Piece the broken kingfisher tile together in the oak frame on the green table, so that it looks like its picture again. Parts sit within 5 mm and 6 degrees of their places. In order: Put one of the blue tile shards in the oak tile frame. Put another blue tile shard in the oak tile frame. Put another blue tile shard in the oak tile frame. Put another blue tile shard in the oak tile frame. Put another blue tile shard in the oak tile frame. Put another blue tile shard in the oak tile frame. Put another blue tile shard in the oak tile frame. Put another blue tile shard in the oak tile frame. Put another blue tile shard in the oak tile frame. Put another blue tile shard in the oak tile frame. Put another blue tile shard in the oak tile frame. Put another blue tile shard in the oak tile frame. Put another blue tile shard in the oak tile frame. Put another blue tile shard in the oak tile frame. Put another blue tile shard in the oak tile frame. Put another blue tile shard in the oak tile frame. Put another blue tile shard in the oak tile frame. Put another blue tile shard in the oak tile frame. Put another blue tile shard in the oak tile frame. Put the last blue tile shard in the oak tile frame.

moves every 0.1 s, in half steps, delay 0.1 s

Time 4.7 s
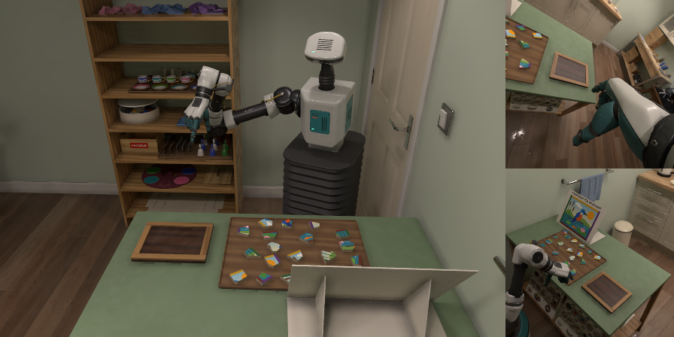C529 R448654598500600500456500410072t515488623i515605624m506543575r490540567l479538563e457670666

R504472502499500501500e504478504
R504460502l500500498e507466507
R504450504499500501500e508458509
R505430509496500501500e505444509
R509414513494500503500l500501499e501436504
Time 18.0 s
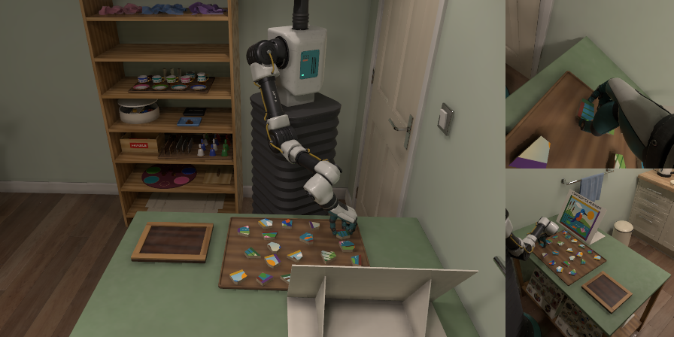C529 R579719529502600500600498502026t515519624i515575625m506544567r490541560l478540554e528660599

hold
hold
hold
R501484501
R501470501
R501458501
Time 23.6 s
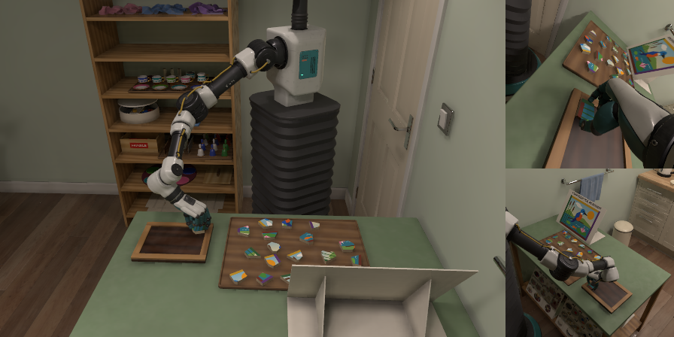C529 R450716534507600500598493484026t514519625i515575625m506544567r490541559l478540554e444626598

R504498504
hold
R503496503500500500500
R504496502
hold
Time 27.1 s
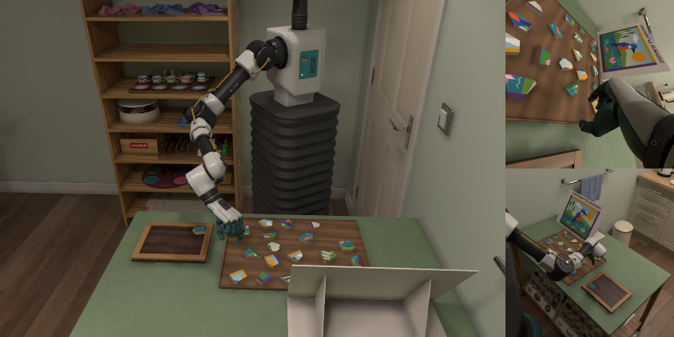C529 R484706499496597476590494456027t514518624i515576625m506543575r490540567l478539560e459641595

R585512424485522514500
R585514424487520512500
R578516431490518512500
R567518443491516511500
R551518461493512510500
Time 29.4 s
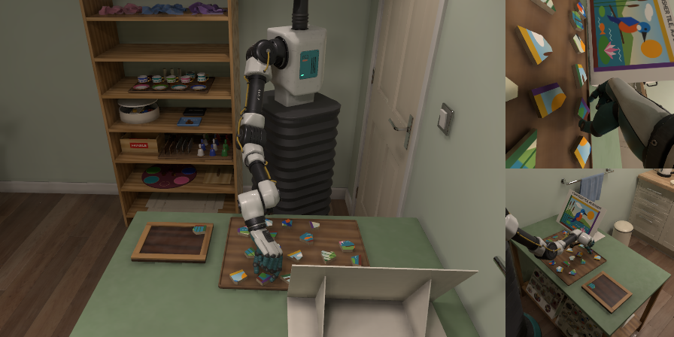C529 R508718474476591467579498439027t515518624i515576625m506543575r490540567l478539560e498651580

hold
R500498503
Rt500505500i500495500
hold
Ri500495500
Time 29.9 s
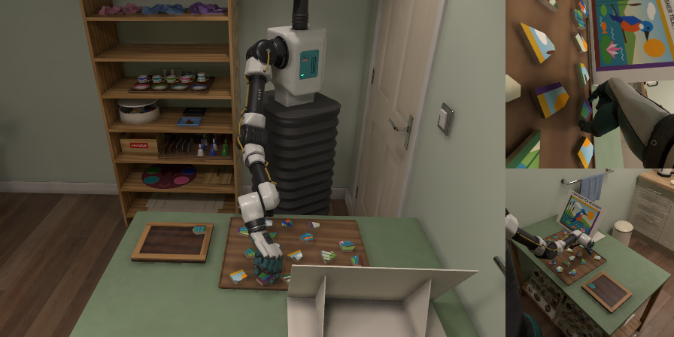C529 R508719474476591467579498439026t515518624i515575625m506543575r490540567l478539560e499650580

Rt500504500i500495500
Ri500495500
Rt500503500i500495500
Rt500502500i500497499m500500499r500500499
Rt500505499i500494498m500500497r500500497l501500497
hold
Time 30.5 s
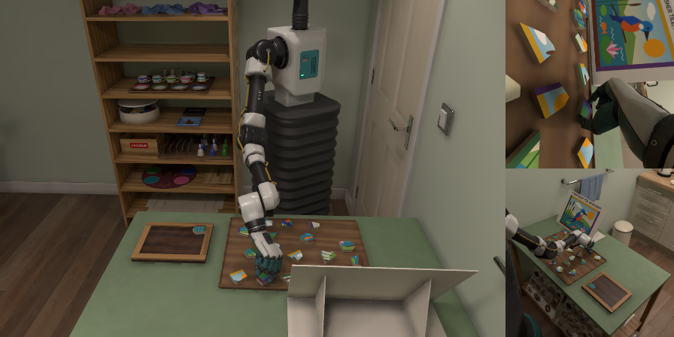C529 R508719474476591467579498439019t515523624i515569626m506543574r490540566l478539560e499650580

Rt500507499i500494499m500500497r500500497
Rm500500497r500500497l500500497
Rm500500497r500500497
Ri501494499m500500497
Rm500500497r500501498l500501498
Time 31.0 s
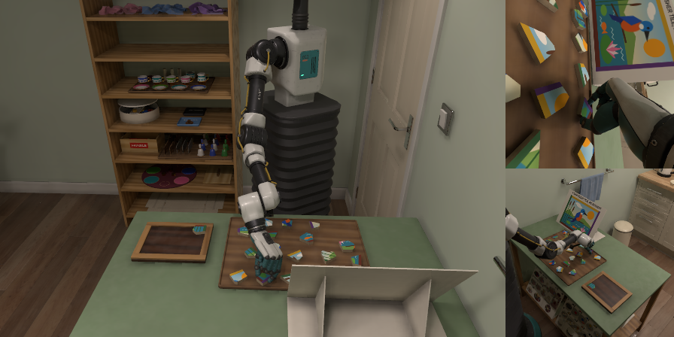C529 R508719474476591467579498439018t515523624i515568625m506543569r490540561l479539555e499650580

R500488503
R500476503
R500464503m500501499r500501499
R503454503
R496456507500504500500
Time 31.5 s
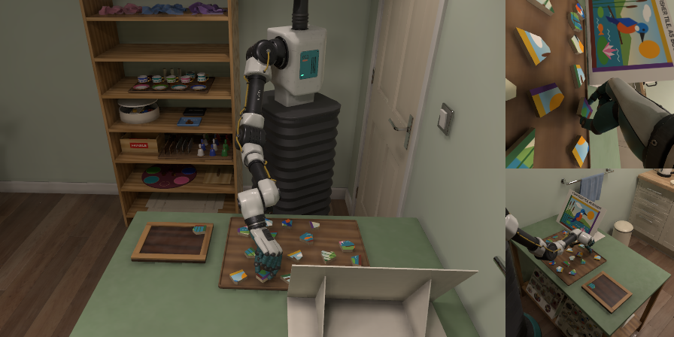C529 R508714475476591467579498439018t515523624i515568625m506544566r490541559l479540554e496651581

R484466512500512500500
R468476521500522500500
R455482531500532500500
R445484535500538500500
R442486538500542500500
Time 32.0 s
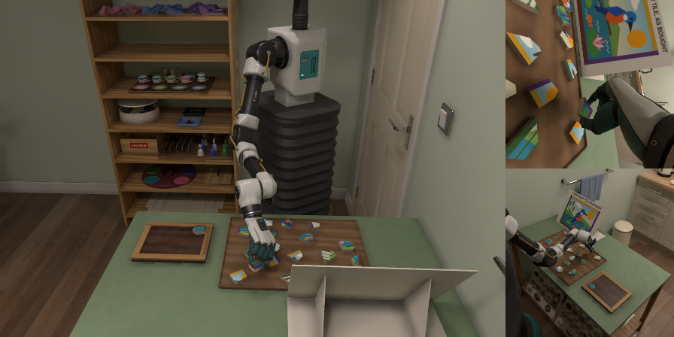C529 R500708480470591473565498424018t515523624i515568625m506544566r490542559l479540553e489655589

R442486535500540500500
R443488536500542500500
R442490535499542501500
R442492535499540501500
R441492536500540500500
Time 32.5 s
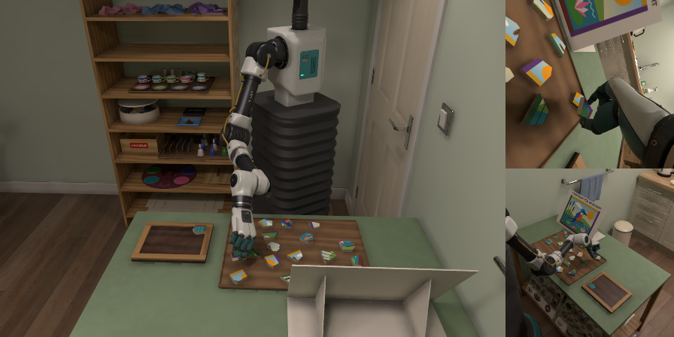C529 R485706489463591484535498406018t515523624i515568625m506544566r490542559l479540553e480656597

R442492535500542500500
R442492535500542500500
R442494535501540501500
R441494533501540501500
R441496533500540500500
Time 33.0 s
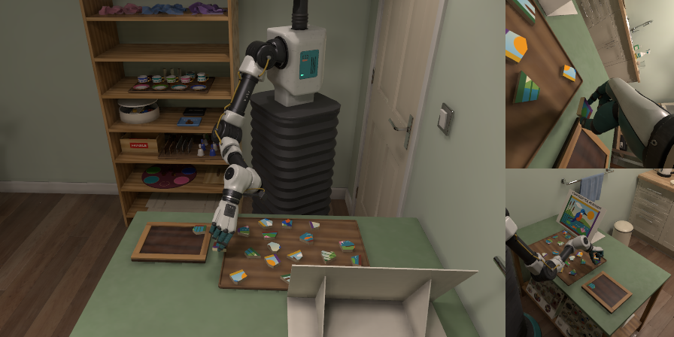C529 R471705497460592497504498400018t515523624i515568625m506544566r490542559l479540553e474655601

R439496535500542500500
R439496535501540501500
R442498535501540501500
R441498536501540501500
R441498536500542500500
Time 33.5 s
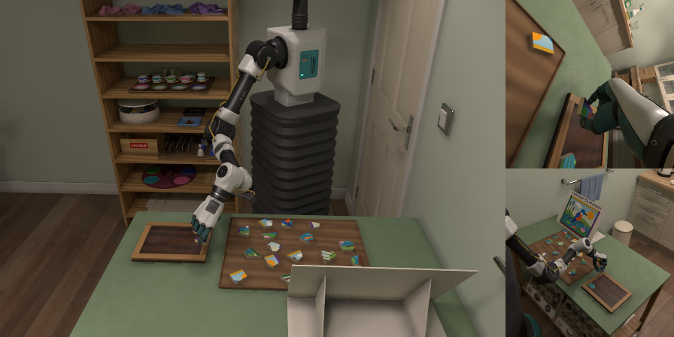C529 R455706507462592512466498406018t515523624i515568625m506544566r490542559l479540553e467652603

R441498533500540500500
R441500533500540500500
R439502535501540501500
R439502535501542501500
R439502535501542501500
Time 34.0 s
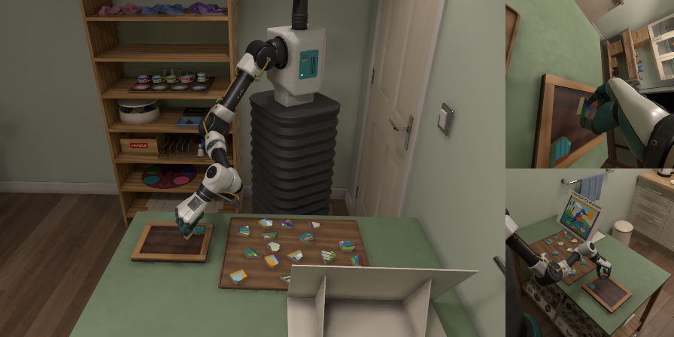C529 R440707516468592525436499423018t515523624i515568625m506544566r490542559l479540553e461648603

R439502535500540500500
R439504535500540500500
R439504535501540501500
R441504533501540501500
R441504536500540500500
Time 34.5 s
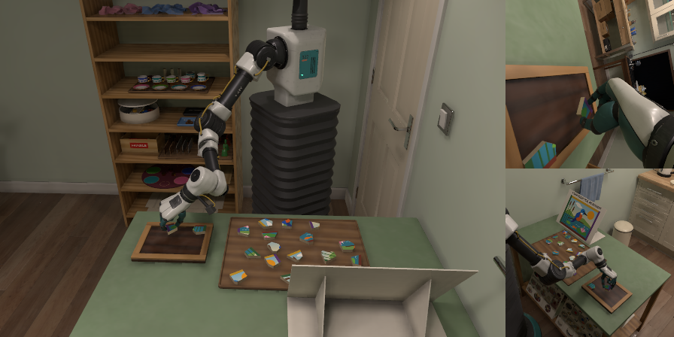C529 R425708525479591534413499450018t515523624i515568625m506544566r490542559l479540553e458644601

R439506537500540500500
R442506535501538501500
R449508531501534501500
R461508523500528500500
R472508517500518500500
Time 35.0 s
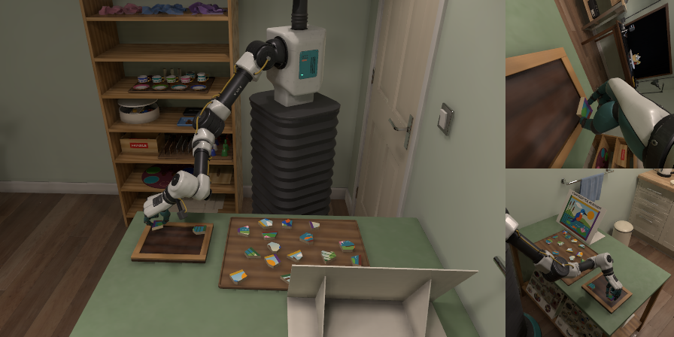C529 R411711533490591539402499479018t515523624i515568625m506544566r490542559l479540553e458642596

R484504512499512501500
R496500507
hold
hold
hold
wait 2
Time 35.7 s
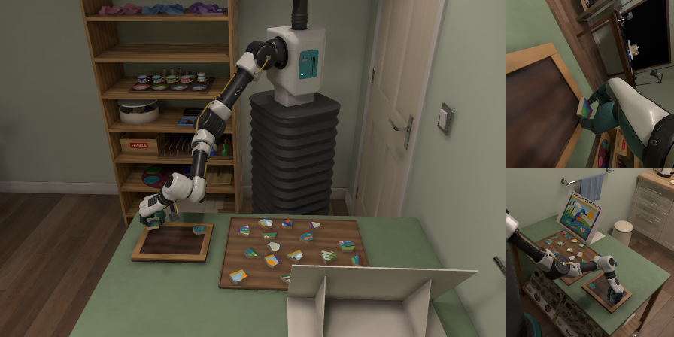C529 R409713534492592539401498484018t515523624i515568625m506544566r490542559l479540553e459642595

R504496502
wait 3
R501498501501502499500
R501502501502502496500
R501510501
R503514503
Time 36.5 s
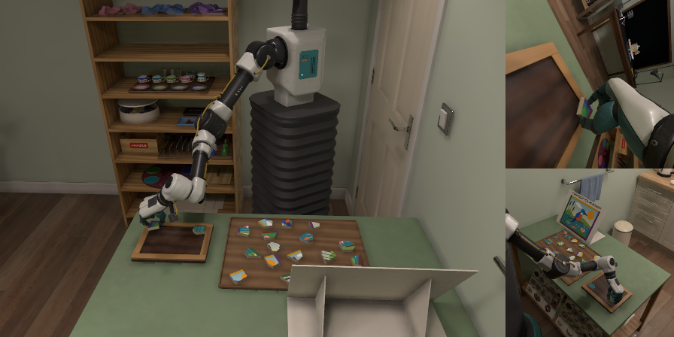C529 R409713534494591540401500485018t515523624i515568625m506544566r490542559l479540553e461642593

R504512502
R503504503
hold
R503496503500500503500
R504496504497500511500
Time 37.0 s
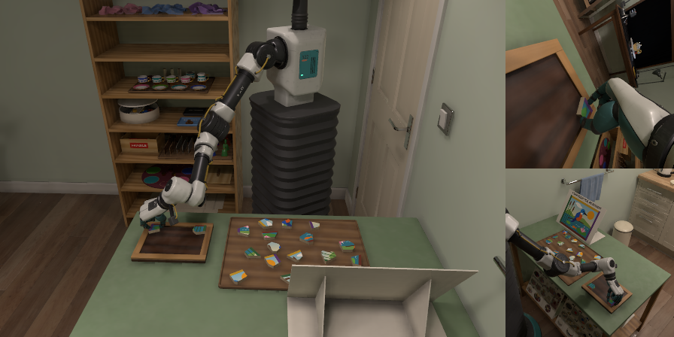C529 R409716534494591540401500485018t515523624i515568625m506544566r490542559l479540553e463643592

R505498506496500520500
R505498506498500515500
hold
hold
hold
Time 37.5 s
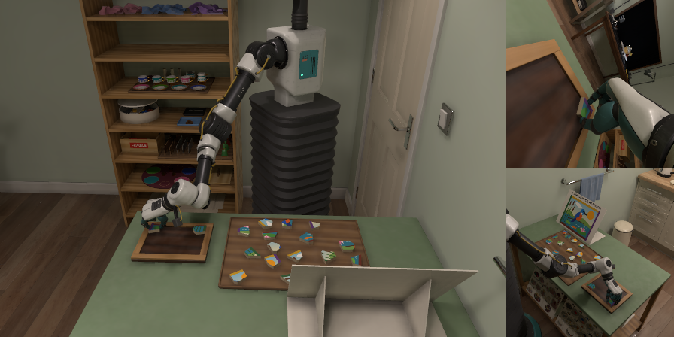C529 R409717535486591539402491485018t515523624i515568625m506544566r490542559l479540553e465645593

R501496501t500503499i500497499
Rt500499500i500499500
Rt500498500i500502500
Rt500496500i500505500
Rt500495500i500506500m500500502r500500502l500500502
Rt500497500m500499505r500499504l500499504
Rt500499500m500500506r500499505
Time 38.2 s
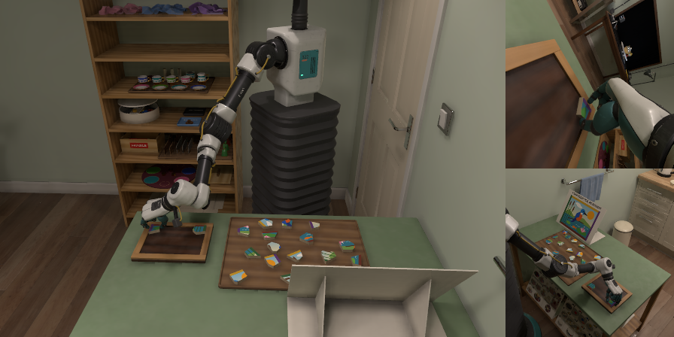C529 R409717535486591539402491485026t515518624i515574625m506544567r490541560l478540554e465645593

Rm500499505r500499504l500499504
Rm500500503l500500502
Rm500500502r500500502
Rl501500501
Rm500500501
hold
R503494503
R503486503
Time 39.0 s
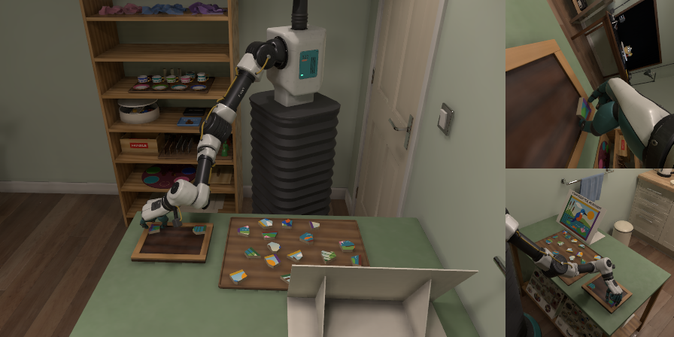C529 R409717535486591539402491485026t515518624i515575625m506543574r490540566l479539559e465645593

R503478503
R500470503
R504466502t500499500i500501500
R521466497497498500500
R546470488493494498500
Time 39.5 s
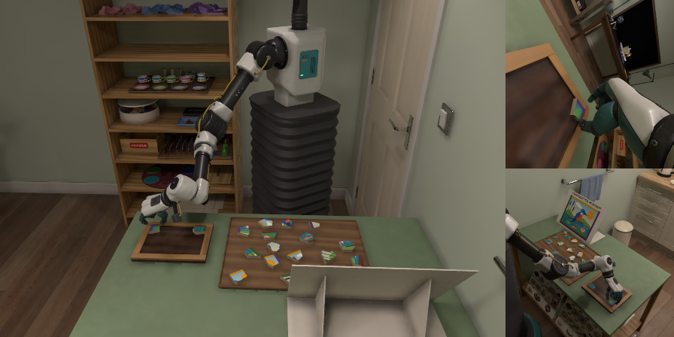C529 R410711535486591539402491485027t515518624i515575625m506543574r490540566l479539559e461644595

R573474479492492497500
R592476472490488495500
R604480468487488495500
R606484467486486494500
R606488467488486492500
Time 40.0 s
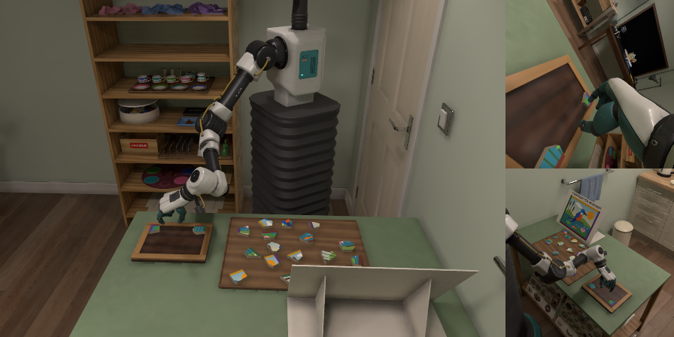C529 R432706527485595528403492476027t515517624i515576625m506544574r490540566l479539559e461647600

R606492467488486492500
R607494466488488492500
R606496467488488492500
R607498466488486492500
R606502467488486492500
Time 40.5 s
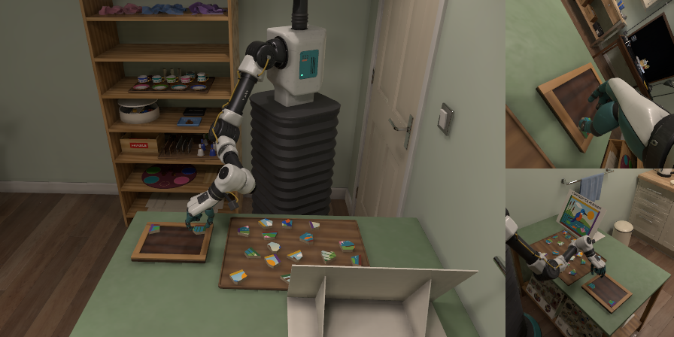C529 R458705517488598516406495465027t515517624i515576625m506544574r490540566l479539559e475655599

R603504467488486492500
R602508468488486490500
R605510466488486490500
R602512468489488491500
R593514471490488493500
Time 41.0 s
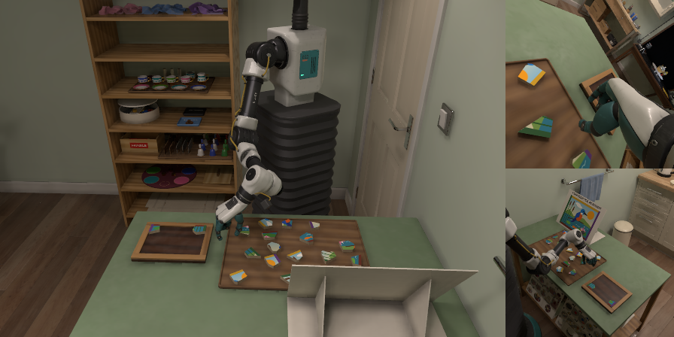C529 R484708508494600505411497455027t515517624i515576625m506544574r490540566l479539559e494660597

R580516475490490493500
R557516482492492494500
R540514490493494496500
R521508497
hold
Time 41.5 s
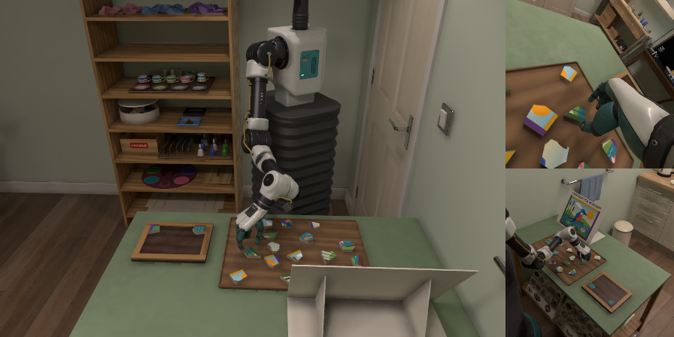C529 R497712503498600499414498450027t515517624i515576625m506544574r490540566l479539559e503661596

hold
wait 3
R499496501
R497498503
hold
hold
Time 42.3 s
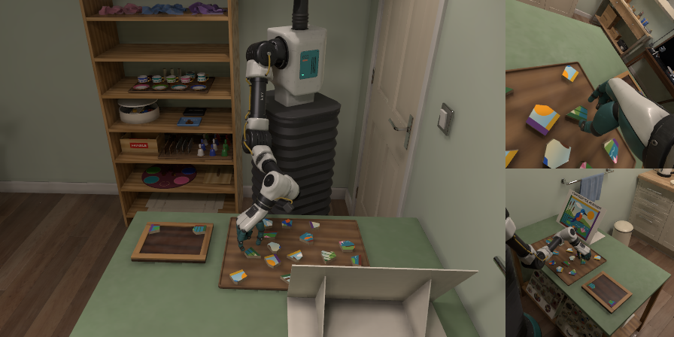C529 R497713503499600499414498450027t515517624i515576625m506544574r490540566l479539559e503661596

hold
R501510501
R503524503
R503528503
R501520501
R501512501500500500500
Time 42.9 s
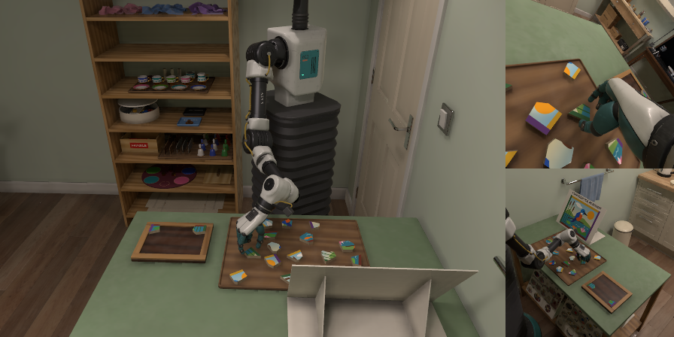C529 R497717503499600499414498450027t515517624i515576625m506544574r490540566l479539559e504661596

R501506501
R501500501
R501498501
hold
Rt500505500i500495500
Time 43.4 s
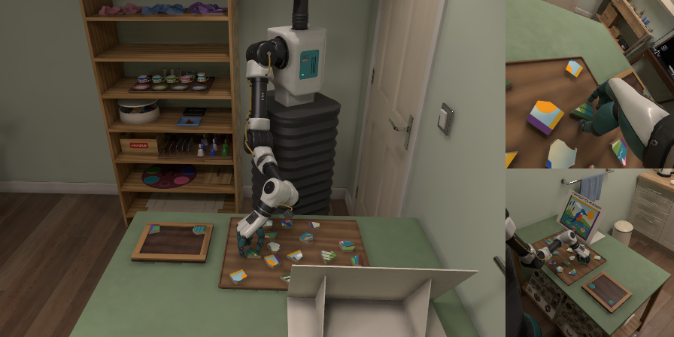C529 R497719503499600499414498450027t515517624i515576625m506544574r490540566l479539559e505661596

hold
Rt500505500i500495500
Rt500505500i500494500
Rt500504500
Rt500504500i500494500
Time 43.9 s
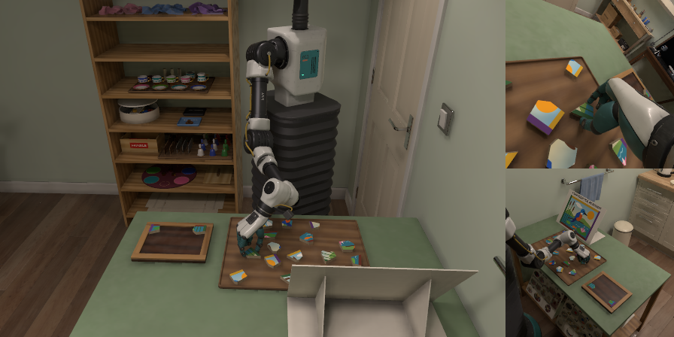C529 R497719503499600499414498450018t515523625i515570626m506543574r490540566l479539559e505661596

Rt500503499i500496499
Rt501505498i501494498m500500497r500500497l500500498
hold
Rt501508499i501492499m500500497l500500497
Rt500508499m500500497r500500497l500500497
hold
Rm500500497r499500497l500501498
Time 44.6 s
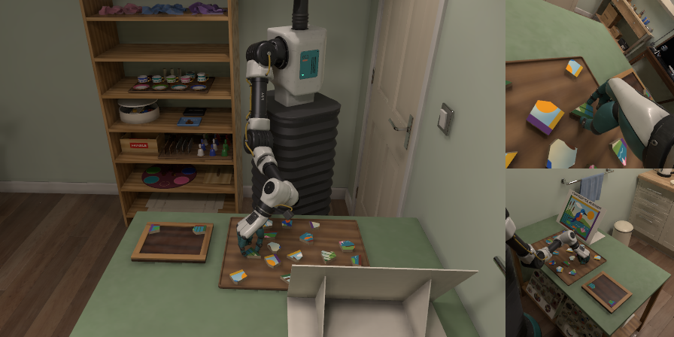C529 R497719503499600499414498450017t515524624i515568626m507544570r491540563l479539556e505661596

R501494501
R500484503
R500472503m500501498r500501499l500501499
R500460503
R498452504500502500500
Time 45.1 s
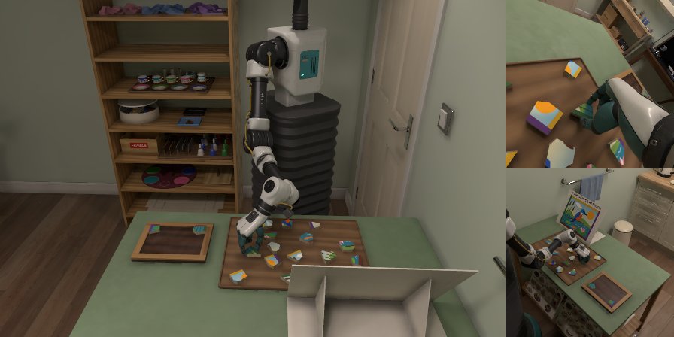C529 R497716503499600499414498450018t515524624i515568626m507544567r490541560l478540554e504661596

R481454509500508500500
R460460518500516500500
R431468531500528500500
R409474541500538500500
R398482546500542500500
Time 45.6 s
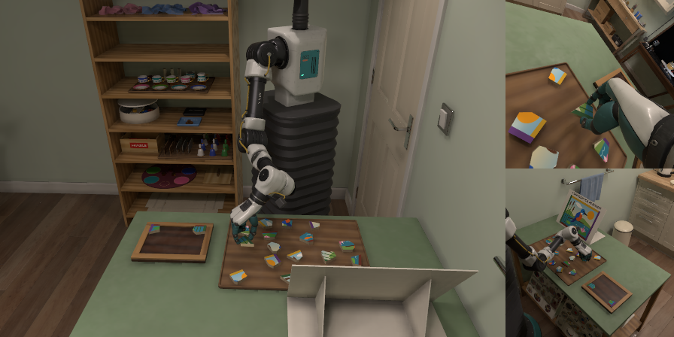C529 R490707507499600499409498459018t515524624i515568626m507545566r490541559l478541554e497661597

R398490546501542501500
R398500546501542501500
R399508544500542500500
R409516541500538500500
R421518535503534500500
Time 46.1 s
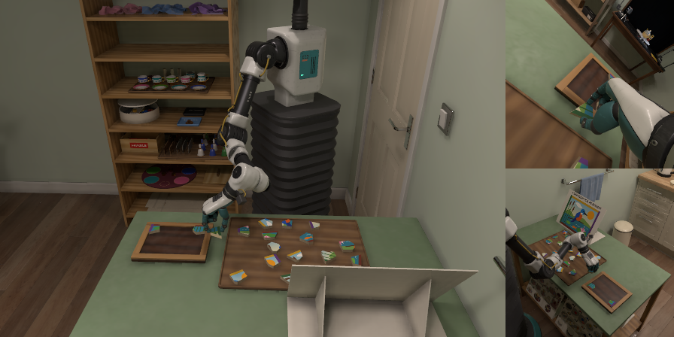C529 R462707519498600499400498497018t515524624i515568626m507545566r490541559l478541554e474655601

R442522526503526500500
R461518517500516500500
R483512511500508500500
R494502505
hold
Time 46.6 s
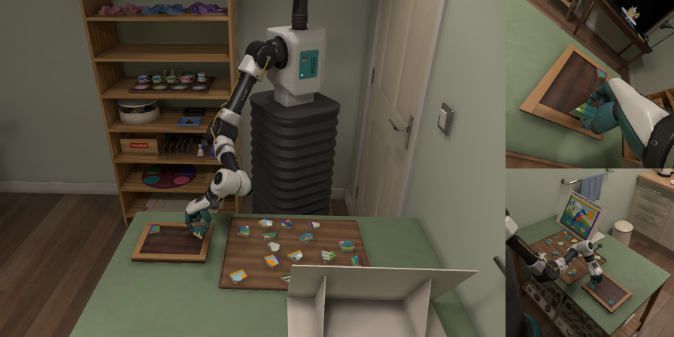C529 R451712524499600500401499514018t515524624i515568626m507545566r490541559l478541554e470653601

hold
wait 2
R503498500
hold
R503496500
hold
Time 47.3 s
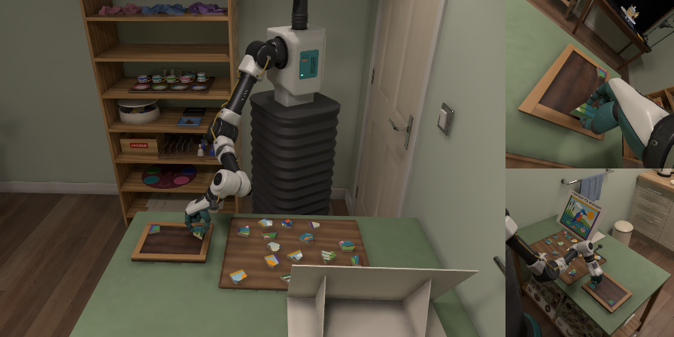C529 R451712524499600501401499514018t515524624i515568626m507545566r490541559l478541554e470653601

hold
R503500500500500503500
R503504500498502504500
R503512500
R501516501
R501514501
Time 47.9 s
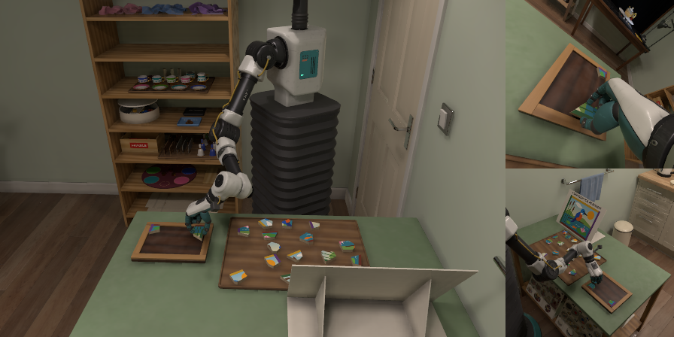C529 R451714524497600500401497515018t515524624i515568626m507545566r490541559l478541554e472654600

R501508501
R501500501
R503498503
R501498504499500493500
R503498506499500487500
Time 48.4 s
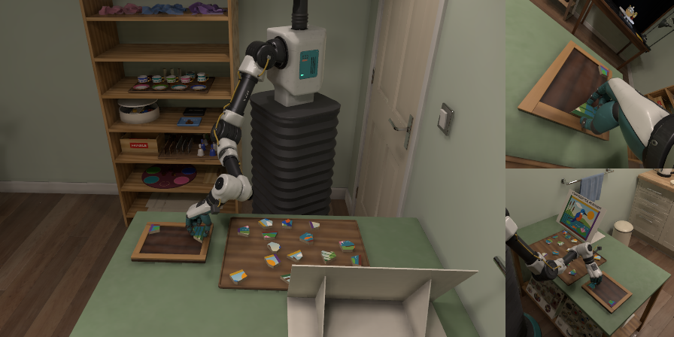C529 R451716524499600500401499515018t515524624i515568626m507545566r490541559l478541554e473654601

R501496504498500489500
hold
hold
hold
Rt500503500i500496499
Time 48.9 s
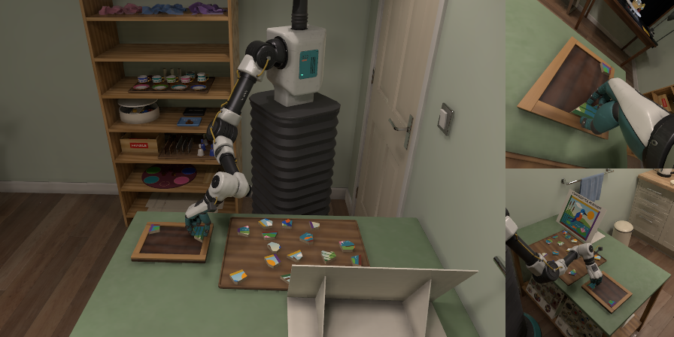C529 R451716524504600499401504515018t515524624i515569626m507545566r490541559l478541554e470653602

Rt500499500i500499500
Rt500498500i500502500
Rt500496500i500504500
R501498501t500495500i500508500m500500502r500500502l500500501
Ri500506499m500499505r500500503l500500502
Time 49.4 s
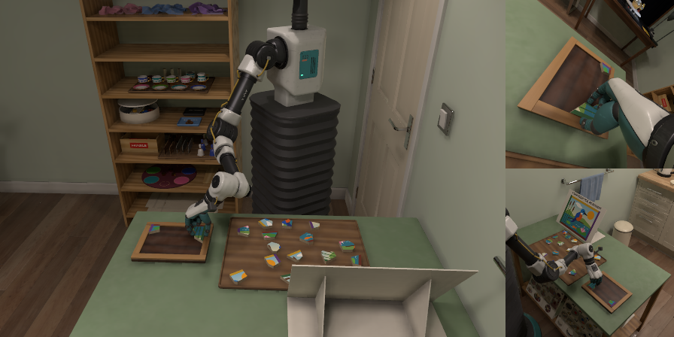C529 R451716524504600499401504515022t515521624i515572626m507545566r490541559l478541554e470653602

Rt500498500i500503499m500500506r500500504l500500503
Ri500499499m500499505l500500502
Ri500499500m500500503r500500502l500500502
Rm500500502r500500502
hold
Rl500500501
Rr500499501
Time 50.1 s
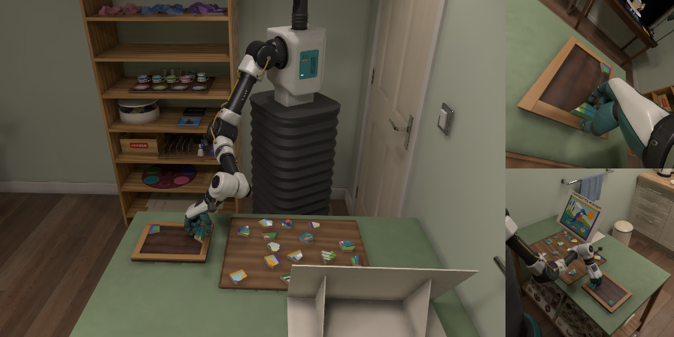C529 R451716524504600499401504515026t515518624i515575625m507544574r490541565l478541558e470653602

Rl501499501
R501488501r500499501
R501478501l501499501
R503470500
R506468500500498500500t500495500i500504500
R520468492501494501500
R540470482501488501500i500504500
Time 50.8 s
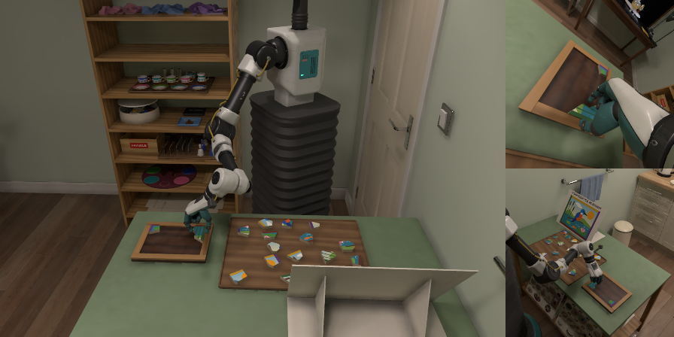C529 R451712524504600499401504514027t515518624i515576625m507544574r490540566l479539559e467652602

R571474467501482501500
R591476459500476503500
R602480457500474503500
R603486456500472503500
R602492454499472501500
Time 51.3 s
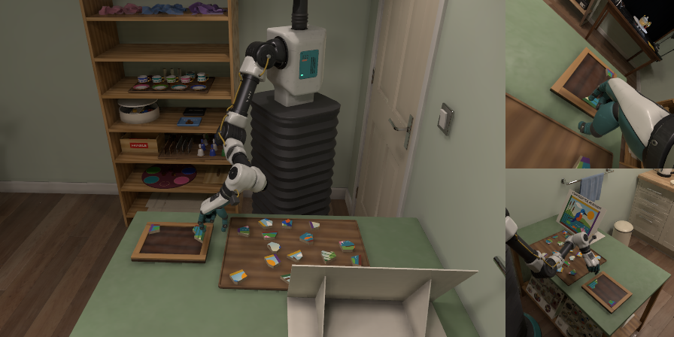C529 R468706516502600500400502499033t515514624i515580625m507544574r490540566l479539559e481656597

R601496456499472501500
R599500457499472501500
R601504458500472503500
R602510457500472503500
R601514458499472501500
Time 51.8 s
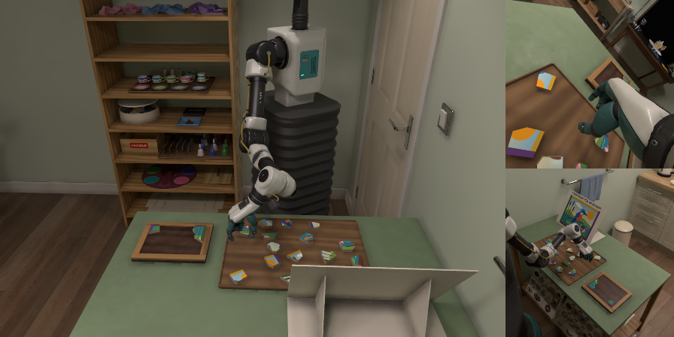C529 R492706505500600500403500475033t515514624i515580625m507544574r490540566l479539559e503658591

R591516462499476501500
R576516467497480503500
R555516477497484500500
R539516486497488500500
R519510494
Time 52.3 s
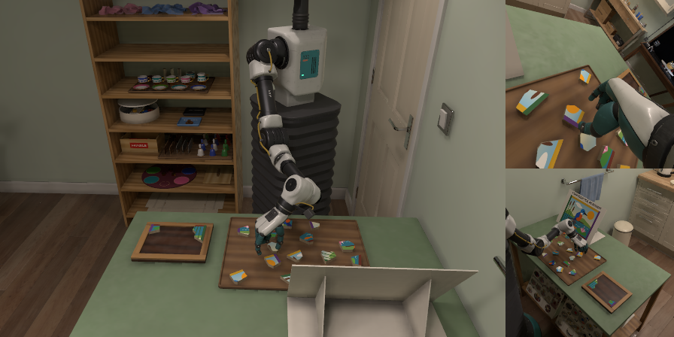C529 R513711495498600500410499456033t515514624i515580625m507544574r490540566l479539559e519654585

hold
hold
hold
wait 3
R500494506
hold
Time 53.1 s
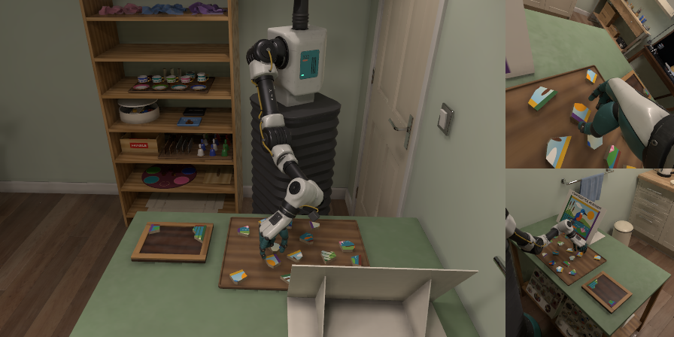C529 R515713494499600499411498454033t515514624i515580625m507544574r490540566l479539559e521653584

hold
hold
R500512503
R500526503
R500530503
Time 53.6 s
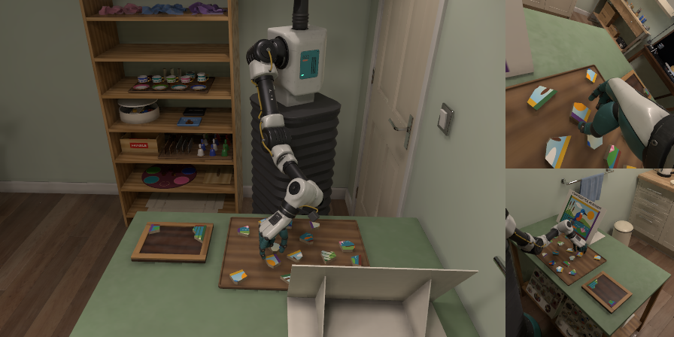C529 R515715494498600499411498454033t515514624i515580625m507544574r490540566l479539559e521653584

R501520501
R501510501
R501506501
hold
hold
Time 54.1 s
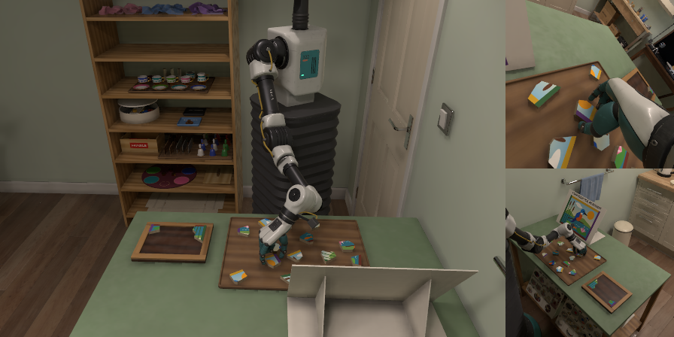C529 R515719494499600499411498454033t515514624i515580625m507544574r490540566l479539559e522653583

hold
Rt500506500i500495500
hold
Rt500506500i500495500
Rt500505500i500495500
Rt500504500i500495500
